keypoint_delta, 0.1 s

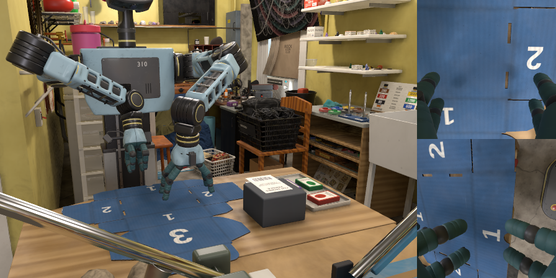R -215 357 1020, 14 91 -38, -33 40 85, 37, tips 19 -27 111, 19 27 111, -19 27 111, -19 -27 111. L -61 364 910, -4 99 14, 93 -1 36, 112, tips 19 64 131, 19 -64 131, -19 -64 131, -19 64 131. Base. Camera 1290, 0 24 97, 100 1 0

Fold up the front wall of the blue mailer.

R514519527509487485508498490t500500500i500500500m500500500r500500500 L501500500t500500500i500499500m500499500r500501500
